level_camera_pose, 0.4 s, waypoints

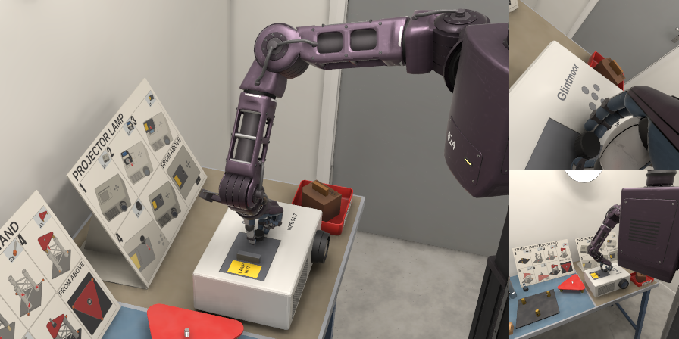R 27 1001 1222, 0 100 0, 49 0 87, 30, tips 13 18 104, 20 61 105, 6 61 105, -9 34 56, -18 33 50. Base. Camera 1926, 1 57 82, 100 -2 0
R507750555500600500549500587030t500500500i500500500m500500500r500500500l500500500 B500500500

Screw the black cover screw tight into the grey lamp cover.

R507750555500600500548500588024t500504500i500496500m500496500
